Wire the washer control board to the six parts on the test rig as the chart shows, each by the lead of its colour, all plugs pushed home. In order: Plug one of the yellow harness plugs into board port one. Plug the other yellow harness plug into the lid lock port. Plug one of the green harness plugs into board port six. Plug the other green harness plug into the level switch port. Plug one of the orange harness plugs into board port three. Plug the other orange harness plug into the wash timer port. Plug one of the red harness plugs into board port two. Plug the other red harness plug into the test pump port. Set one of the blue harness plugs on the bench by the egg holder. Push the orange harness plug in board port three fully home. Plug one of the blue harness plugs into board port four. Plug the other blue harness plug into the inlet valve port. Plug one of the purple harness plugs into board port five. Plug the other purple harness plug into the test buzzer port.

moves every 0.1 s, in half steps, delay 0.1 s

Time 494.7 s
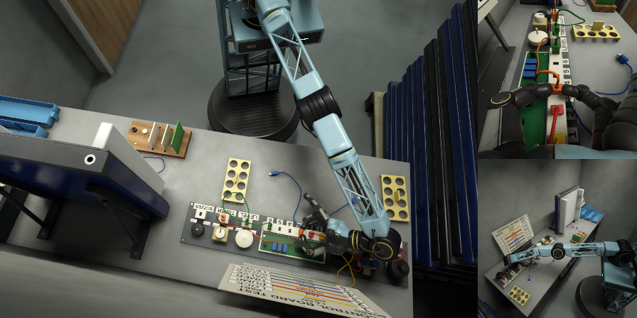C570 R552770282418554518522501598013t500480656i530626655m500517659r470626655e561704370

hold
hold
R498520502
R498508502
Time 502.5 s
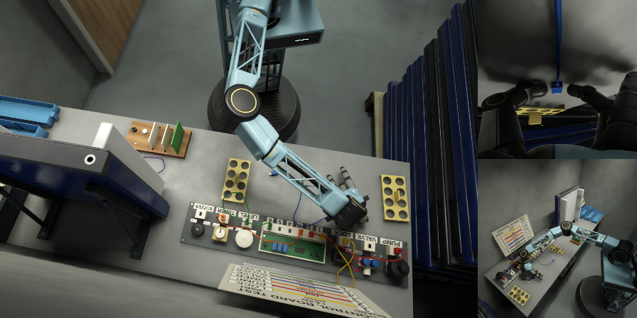C570 R608784314538586533452488587032t500471658i530622659m500526660r470625657e497691362

Rm500495500
Rt500503500m500495500
Rm500495500
Rt500503500m500495500
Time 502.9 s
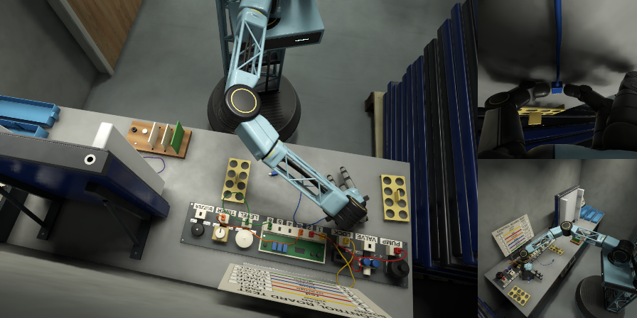C570 R608784314538586534452488587021t500476658i530622660m500520660r470625657e497692362

Rt500504500m500495500
Rt500504500m500499500
Rt500504498i500502498m500492496r500498502
Rt500510493i500498501m500481488r500494505
Rt500516489i500495504m500472480r500493506
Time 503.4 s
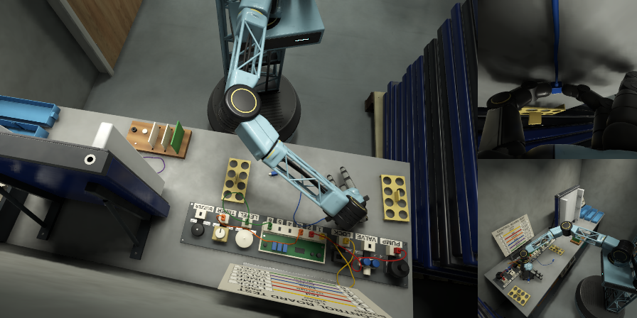C570 R608784314538586534452488587016t500478659i530622660m500518661r470625657e497692362

Rt500517489i500493506m500472481r500492506
R500502500t500518490i500494504m500472482r500492506
Ri500495504r500492506
Ri500495504r500492505
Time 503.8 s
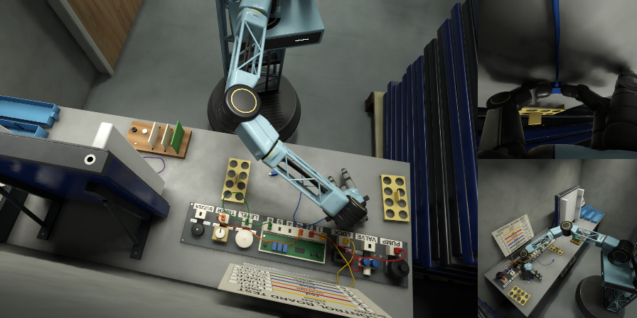C570 R608784314538586534452488587013t500479657i530614666m500516659r470615664e497692362

R500504500i500492505r500492505
Rt500518489i500494504r500492505
Rr500492505
R500506500r500492504
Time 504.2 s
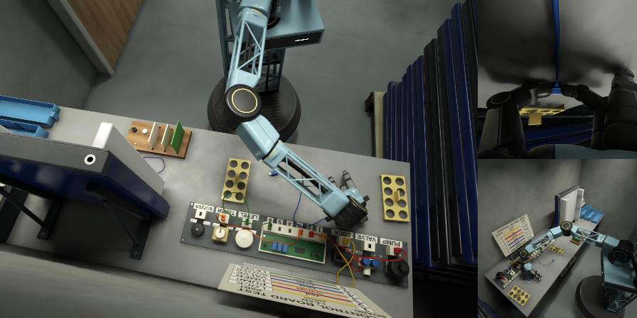C570 R608784314538586534452487587013t500479658i530612668m500516659r470607670e498692362

Rr500493503
hold
Rr500497502
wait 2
Ri500507495r500511494
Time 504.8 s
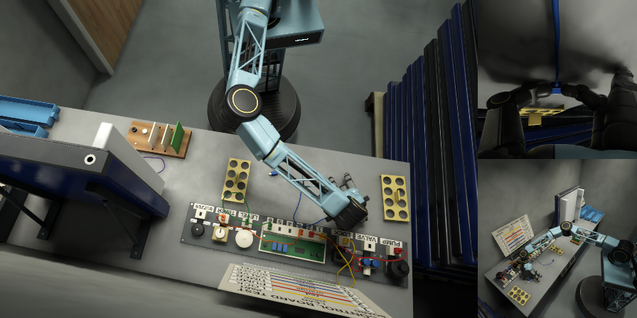C570 R608784314537586535452486586013t500479657i530611668m500516659r470596676e498692362

Ri500512491r500518490
Ri500513489r500517489
Ri500510491m500471482r500517488
Ri500503497r500514488
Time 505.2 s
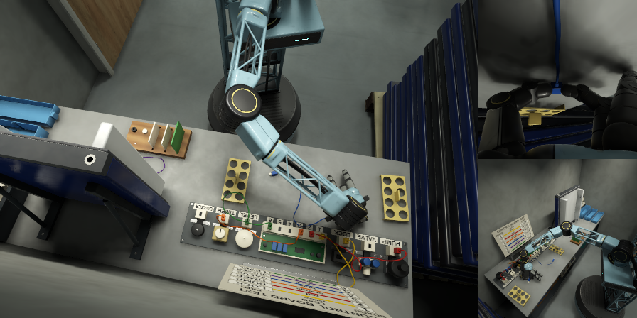C570 R608784314538586534452487587013t500479657i530619662m500516659r470611668e497692362

Ri500501500r500511490
Ri500499500
hold
hold
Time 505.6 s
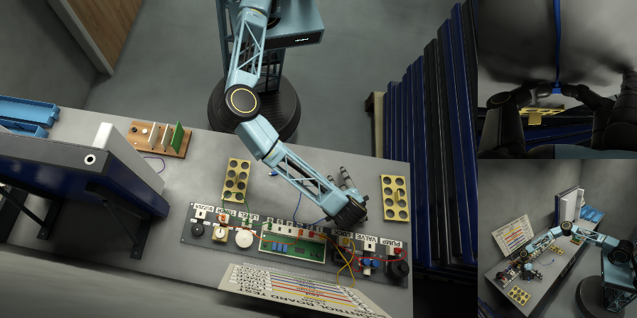C570 R608784314538586533452488587013t500479657i530619662m500516659r470625656e497692362

R500496500
R500486500502500500500
R498468500506504503500
R492452499510508505500
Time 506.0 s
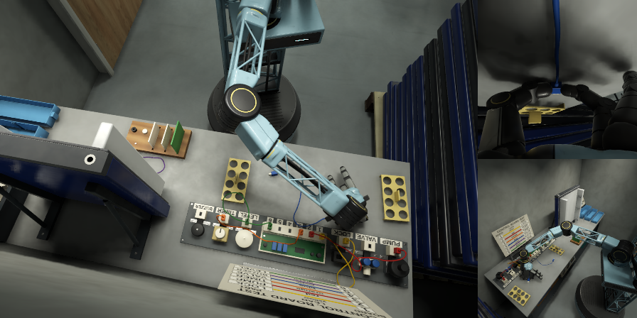C570 R608783314538586534452487587013t500479657i530619661m500516660r470625656e497691362

R486434499517516508500
R480426500525522511500
R474420499535530515500
R470420499542536520500e506474503
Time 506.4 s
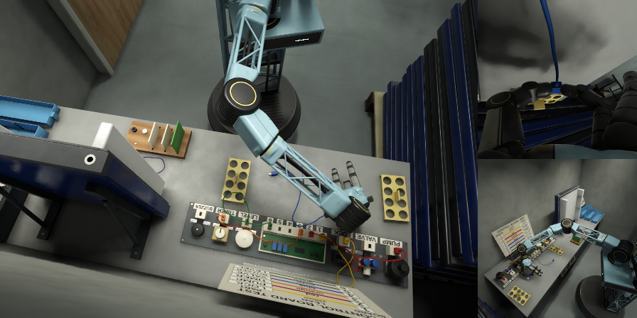C570 R605770314538583540464473589013t500479657i530619661m500516660r470625656e496684362

R466422497544542522500e506478499
R464426496544542524500
R462432494544544524500
R465434492544544524500
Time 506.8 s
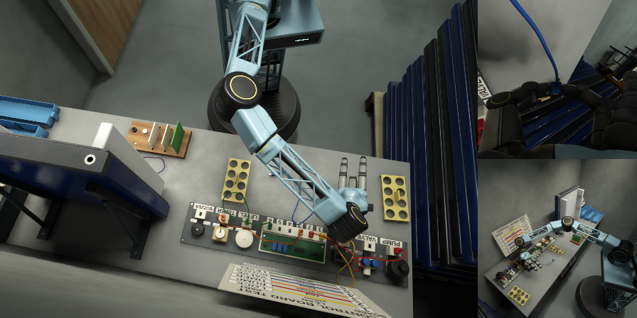C570 R599756314539577551492448585013t500479657i530619661m500515660r470625656e497678363

R463442490544544524500
R465444491542544524500
R463452488542546526500
R461456486540546526500
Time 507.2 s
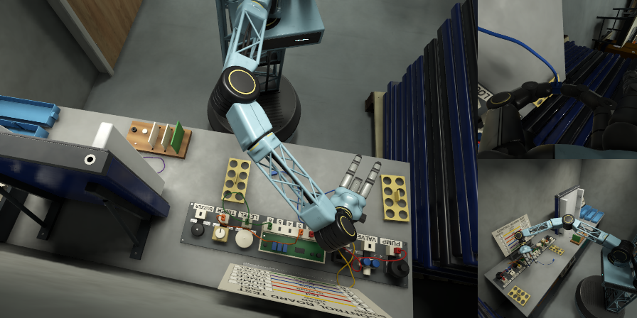C570 R591742313545567559531426559013t500479658i530619661m500515660r470625656e495673364

R461462486540546526500
R463468484540546524500
R464474482540548524500
R462480480538548524500e463490510
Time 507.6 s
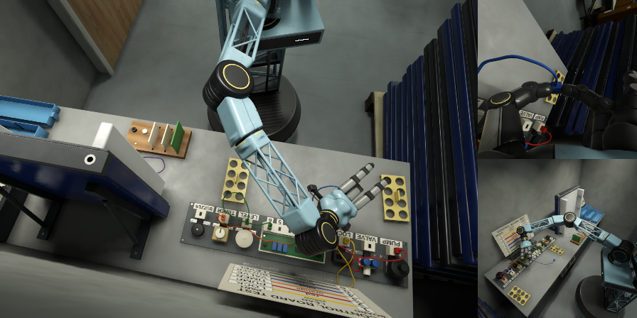C570 R584734310554559560559423523013t500479658i530619661m500515660r470625656e490669365

R462484480536548524500e459488512
R462492478536550522500
R460500476536550522500
R458506476536552520500
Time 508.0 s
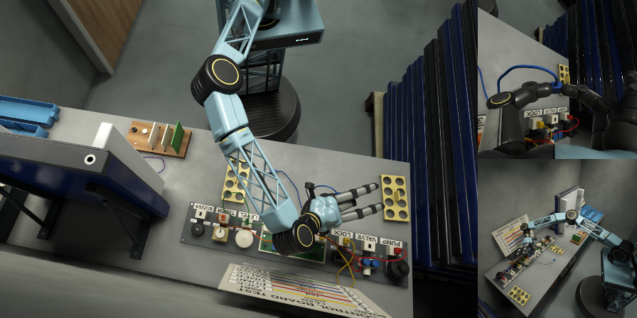C570 R577731305565554554572433481013t500479658i530619661m500515660r470625656e483667368

R458512474534552517500
R456516474534552517500
R457522472533554515500
R457528470533556515500
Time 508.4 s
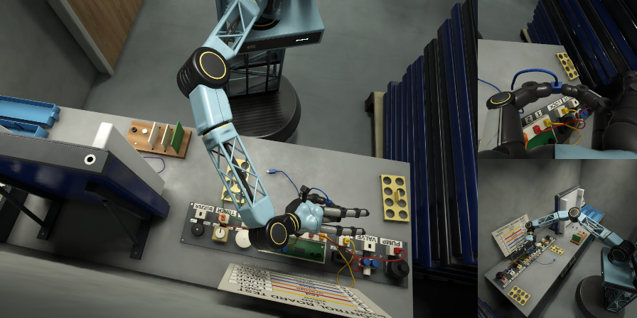C570 R568734300575551541565452441013t500479658i530619661m500515660r470625656e474663371

R453532467531556511500
R453536467531556509500
R449544467529558507500
R449546467529558507500
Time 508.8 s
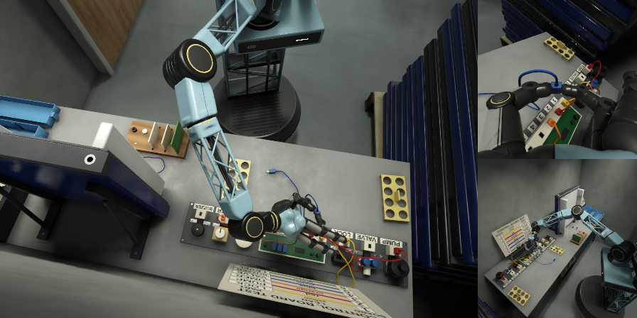C570 R559741293584550521538474411013t500479657i530619661m500515660r470625656e465661376

R447552467528558503500
R449554465524558500500
R453560469520552500500
R462558476516544500500
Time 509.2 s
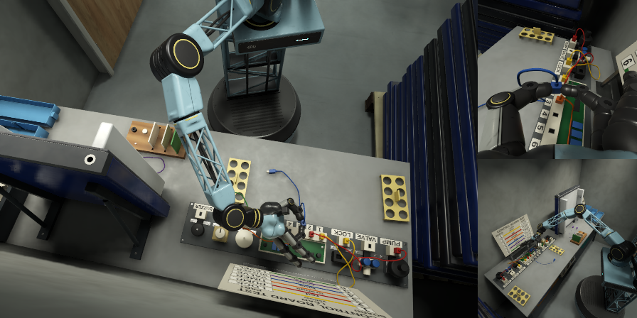C570 R549751285587550496500493400013t500479658i530619661m500515660r470625656e455660381

R474556483512532499500
R481546490506520499500
R491534493502510500500
R498522498
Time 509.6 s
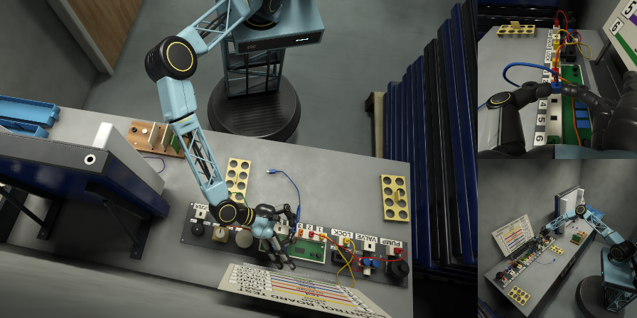C570 R544762282585550484481501402013t500479657i530619661m500515660r470625656e450664383

R502512500
hold
hold
hold
R498500502500502500500
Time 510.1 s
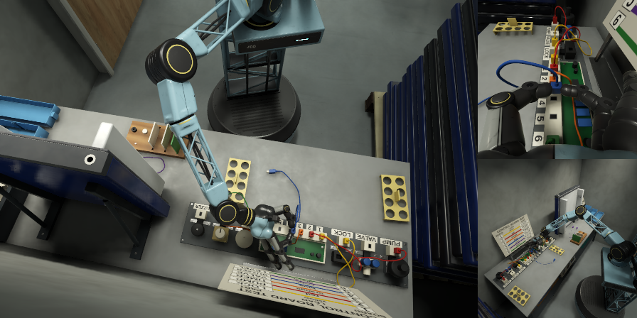C570 R544764281585550483480500402013t500479657i530619661m500515660r470625656e450666382

R496504504
R494508503500502500500
R496510504500502500500
R496510504500504500500
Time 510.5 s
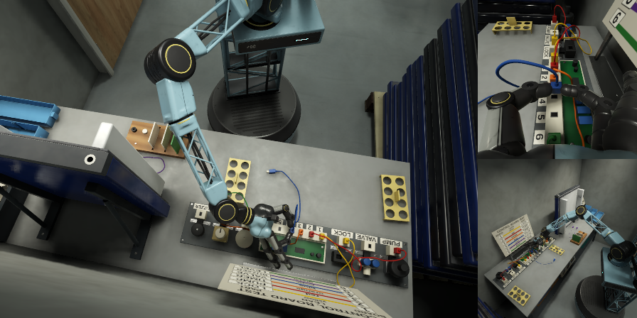C570 R543765282585550482479500402013t500479657i530619661m500515660r470625656e449666383

R493508505498504498500
R493510505
R496512504500502500500
R498512502
